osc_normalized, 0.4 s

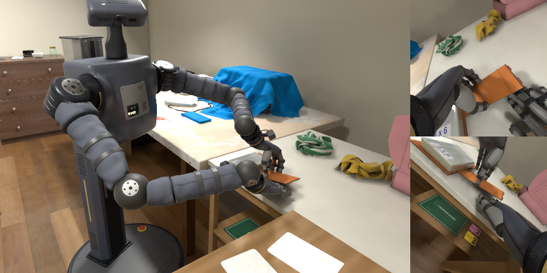R 589 57 734, 3 11 -99, 28 95 11, 29, tips 55 103 75, 26 141 100, 4 153 102, -17 145 97, -40 123 85. L 572 216 785, 20 -10 -97, -45 -90 0, 54, tips 15 -13 124, 21 -80 125, 4 -83 125, -13 -76 122, -27 -78 110. Base. Camera 795 -741 1310, -44 82 -38, 88 48 2

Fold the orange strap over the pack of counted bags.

[0.026, 0.085, -0.001, 0.000, 0.000, 0.000, 0.41, 0.000, 0.000, 0.000, 0.000, 0.000, 0.000, 0.000, 0.000, 0.000, 0.000, 0.000, 0.000, 0.000, 0.000, 0.000, 0.002, 0.000, -0.002, 0.000, 0.000, 0.000, 0.19, 0.000, 0.000, 0.000, 0.000, 0.000, 0.000, 0.000, 0.000, 0.000, 0.000, 0.000, 0.000, 0.000, 0.000, 0.000, 0.000, 0.000, 0.000]
